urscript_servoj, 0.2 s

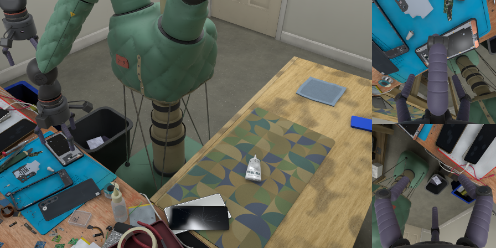R joints -8 29 3 115 -32 40 147, 472 -129 221, 0 1 -100, 93 -38 0, 102. L joints -5 44 28 81 -38 35 31, 545 97 63, 0 1 -100, -11 -99 -1, 102. Torso joints 258. Camera 887 899 790, -57 -51 -64, -66 75 0
servoj([-0.1471, 0.5133, 0.0596, 2.0049, -0.5534, 0.6910, 2.5589]) # right
rq_move(0) # right
servoj([-0.0834, 0.7622, 0.4943, 1.4052, -0.6552, 0.6066, 0.5394]) # left
rq_move(1) # left
set_torso([0.258])

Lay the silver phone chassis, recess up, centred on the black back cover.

servoj([-0.0694, 0.7985, 0.5015, 1.3793, -0.6678, 0.5902, 0.5471]) # left
